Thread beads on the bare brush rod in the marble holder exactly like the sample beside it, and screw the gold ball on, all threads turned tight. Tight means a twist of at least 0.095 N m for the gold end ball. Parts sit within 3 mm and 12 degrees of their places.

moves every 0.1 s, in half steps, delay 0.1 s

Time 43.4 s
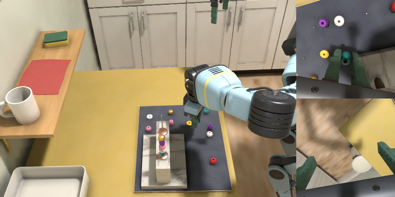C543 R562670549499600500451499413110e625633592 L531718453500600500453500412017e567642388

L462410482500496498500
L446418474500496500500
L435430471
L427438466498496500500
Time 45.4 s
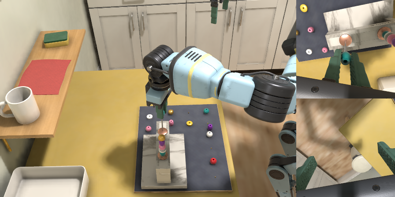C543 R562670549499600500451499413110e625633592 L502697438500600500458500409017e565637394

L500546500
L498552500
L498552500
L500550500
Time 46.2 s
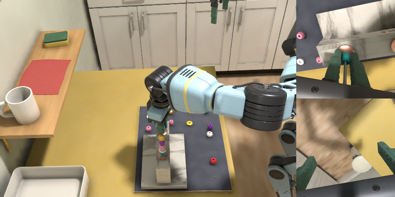C543 R562670549499600500451499413110e625633592 L502714438500600500458500409017e562643393

hold
L500500500500498500519
hold
hold
hold
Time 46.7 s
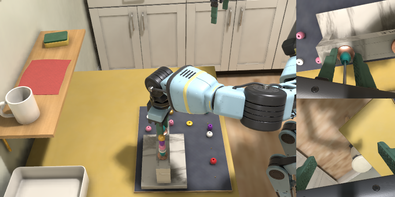C543 R562670549499600500451499413110e625633592 L502714438500600500459500409036e562643393

L500494500
L500474500
L500452500
L500428500
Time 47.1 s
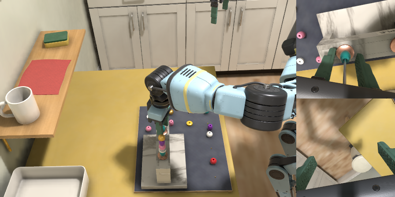C543 R562670549499600500451499413110e625633592 L502710438500600500459500409036e563641393

L500414504
L496416522
L490434543500502500503
L481480564
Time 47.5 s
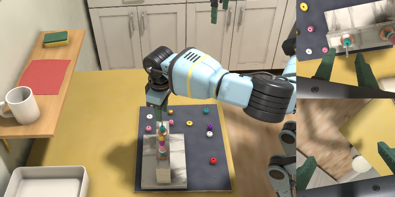C543 R562670549499600500451499413110e625633592 L501693442500600500459500409038e563634399

L476524578
L474550580
L476558578
L476560574
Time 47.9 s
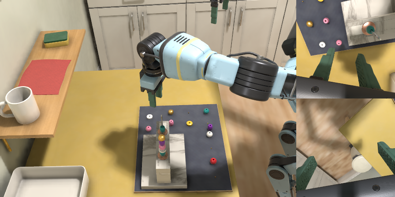C543 R562670549499600500451499413110e624633592 L496698458500600499458500409039e555633414

L479560572502500500503e462528560
L479568568e461546548
L482576558e463550543
L485582545e469554531
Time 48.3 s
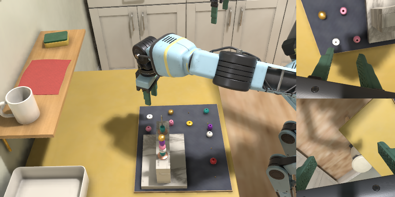C543 R562670549499600500451499413110e625633592 L491712473501600500458500409042e547642426

L489584531e476552522
L494576516
L497556508
L500530502
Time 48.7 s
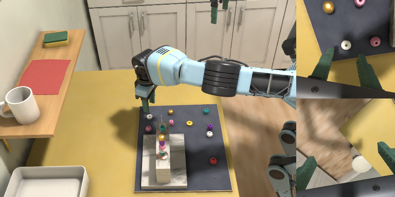C543 R562670549499600500451499413110e625633592 L489729479500600500458500409042e543651430

L500510500
hold
hold
L498514498
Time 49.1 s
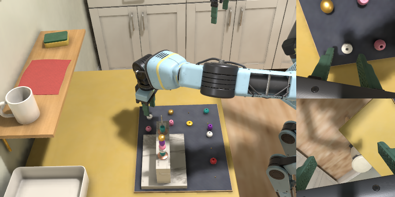C543 R562670549499600500451499413110e625633592 L489732479500600500458500409042e542651430

L496528496
L496534496
L498532500
L500528500
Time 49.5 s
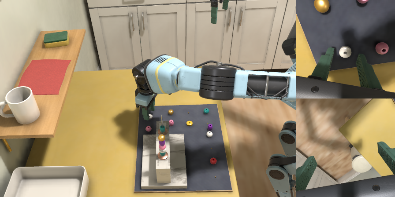C543 R562670549499600500451499413110e625633592 L488738478500600500458500409042e541655431

L500520500
hold
L500502500
L500500500500500500460
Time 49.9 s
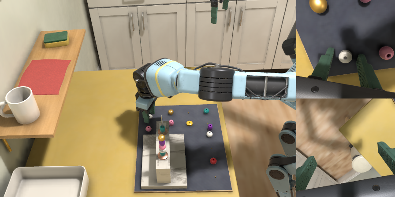C543 R562670549499600500451499413110e625633592 L488741478500600500458500409042e541656431

L500500500500500500460
L500500500500500500462
hold
L500496500
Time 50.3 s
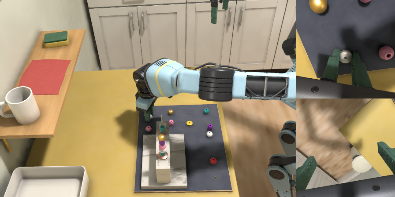C543 R562670549499600500451499413110e625633592 L488741478500600500458500409020e541656431

L500470496
L503442490
L508420479
L512410465
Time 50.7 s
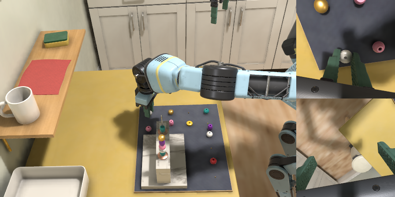C543 R562670549499600500451499413110e625633592 L489730476500600500458500409020e543650427

L515410449
L518416440
L521422434
L523424430
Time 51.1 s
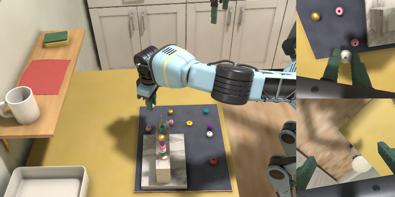C543 R562670549499600500451499413110e625633592 L493711464499600501458500409020e550643413

L523424428
L521424428
L521426428
L521434430
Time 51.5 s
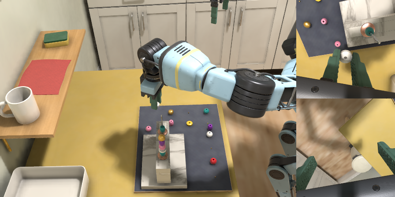C543 R562670549499600500451499413110e625633592 L498694448500600501458501409020e559640400

L518456442
L515480455
L507496475
L501500492
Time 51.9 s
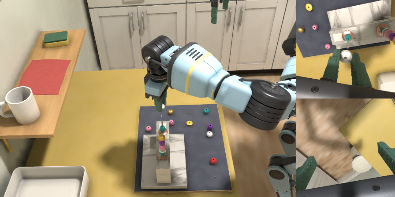C543 R562670549499600500451499413110e625633592 L501688439500600501458501409020e563641393

L500500500
hold
L500502500
L500516500
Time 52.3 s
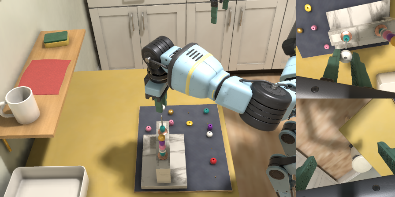C543 R562670549499600500451499413110e625633592 L501688439500600500458500409020e563641393

L500530500
L500530500
L500524500
L500518500
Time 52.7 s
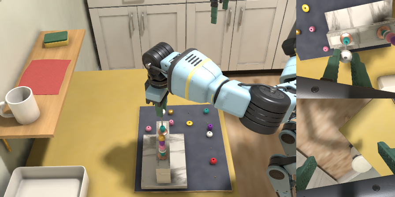C543 R562670549499600500451499413110e625633592 L502694439500600500458500409020e563644392

L500518500
L500526500
L500538500
L498546500
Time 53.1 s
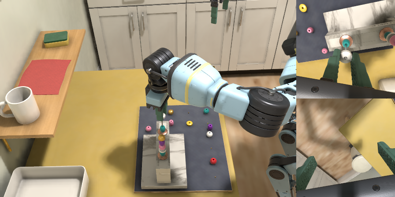C543 R562670549499600500451499413110e625633592 L502700439500600500458500409020e562646391

L498548500
L500538500
L500528500
hold
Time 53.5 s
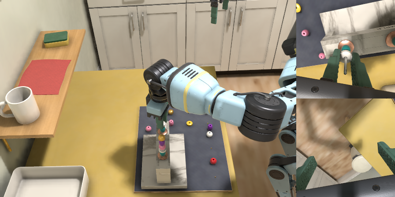C543 R562670549499600500451499413110e625633592 L502709439500600500458500409020e561649391

L500504500
hold
hold
L500500500500500500520
hold
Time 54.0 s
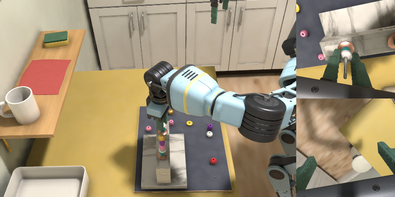C543 R562670549499600500451499413110e625633592 L502709439500600500458500409020e561649391

hold
hold
L500494500
L500472500500498500500
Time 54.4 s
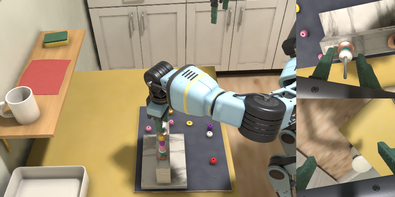C543 R562670549499600500451499413110e625633592 L502709439500600500458500409040e562649391

L500444500
L497422508500498500500
L490418521500496500497
L473458546498496500500
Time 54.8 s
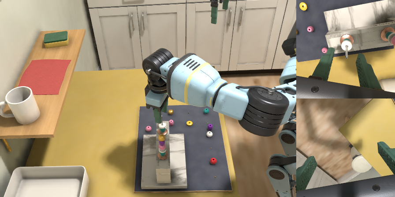C543 R562670549499600500451499413110e625633592 L500693441500600501460501408037e562642394

L461514568498496500500
L456554572500496500500
L461572564502496500500
L468586553502496500500
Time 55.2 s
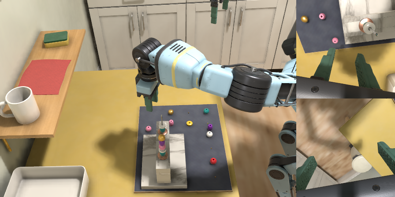C543 R562670549499600500451499413110e625633592 L492702455501600500463500407037e553640409

L476594542500496500497
L483600528500496502500
L488598517502496502500
L493582507
